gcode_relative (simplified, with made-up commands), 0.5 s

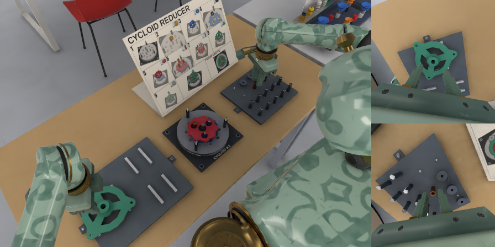R 524 -226 59, 0 -1 -100, 99 -13 0, 25. L 357 430 116, 1 0 -100, 96 -29 1, 50. Base. Camera 66 308 754, 50 -25 -83, -48 -88 -2

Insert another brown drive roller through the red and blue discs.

T1 G91 G1 X-0.4 Y0.6 Z-11.9 A-0.1 B-0.2 C0.0 S24.9
